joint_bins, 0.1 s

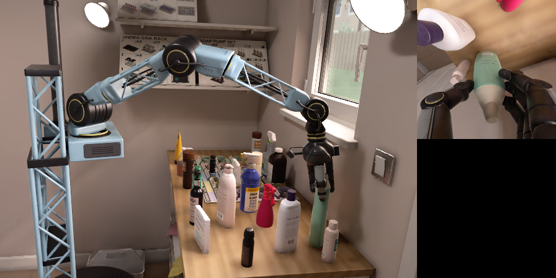R joints 53 58 23 60 -24 54 -80, 756 -617 198, 16 -13 -98, 64 77 0, 61, tips 0 -37 174, 30 33 176, 0 47 178, -30 33 176. Torso joints 571. Camera -28 -1454 644, 38 89 -25, 92 -38 4

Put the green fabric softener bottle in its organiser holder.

128 125 129 129 129 130 128 76 128 128 128 128 128 128 128 127 127 128 128 128 128
